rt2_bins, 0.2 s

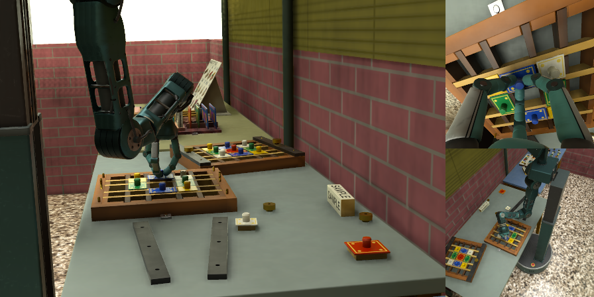R 215 285 59, -3 1 -100, 64 -77 -3, 13, tips 0 -15 151, 13 7 151, -13 7 151. Base. Camera 104 -1409 438, 16 97 -19, 98 -17 -3

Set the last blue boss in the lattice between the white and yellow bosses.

0 128 128 124 128 128 128 255 128 128 128 128 128 128 128 128 128 128 128 128
